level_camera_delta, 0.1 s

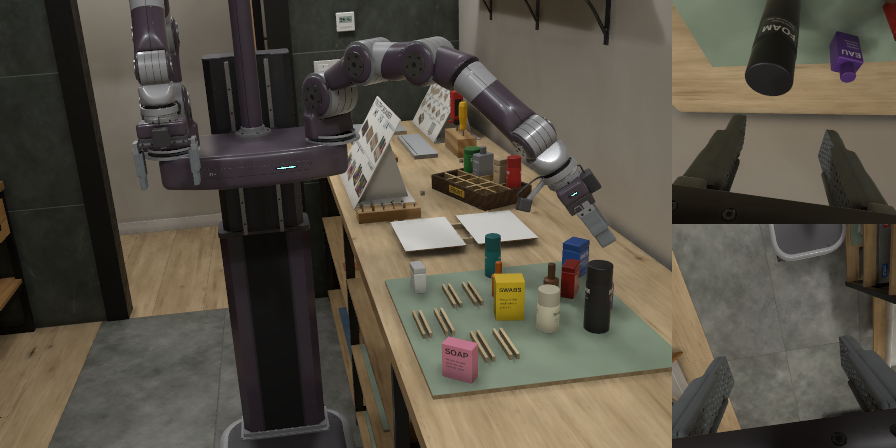R -360 389 1387, 0 100 0, 99 0 11, 94. L 465 503 1252, 57 82 -10, 18 0 98, 65. Base. Camera 705, -2 34 94, 100 7 0

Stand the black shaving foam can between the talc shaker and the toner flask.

R500500500500500500500 L489513482500497498500 B500500500
